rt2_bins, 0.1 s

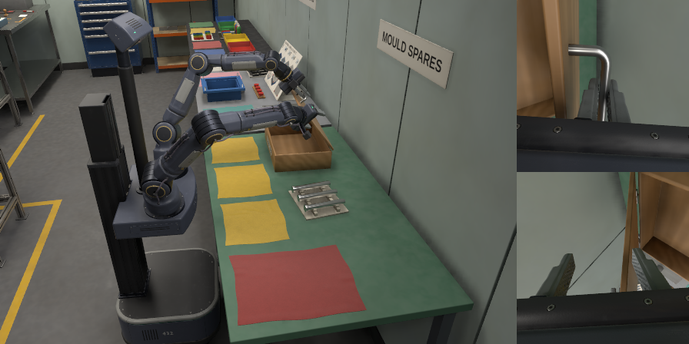R 683 -18 257, 64 64 -42, -66 19 -72, 69. L 689 203 277, 68 0 -73, 73 0 68, 10. Base. Camera 314 -1564 948, 8 86 -51, 99 -10 -2

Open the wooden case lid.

0 131 133 122 128 128 128 107 128 128 128 128 128 128 238 128 128 128
